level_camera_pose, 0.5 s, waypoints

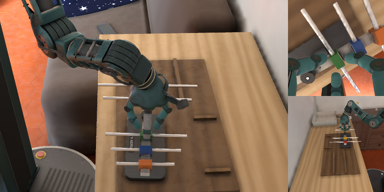R 25 775 718, -1 100 -8, -88 -5 -47, 37, tips 0 -27 152, 23 13 153, -23 13 152. Camera 916, 2 68 73, 100 -2 0
R506694430499600492412495453037t500500500i500500500m500500500

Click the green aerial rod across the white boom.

R506692429499600492412495453028t500505500i495497500m504498500
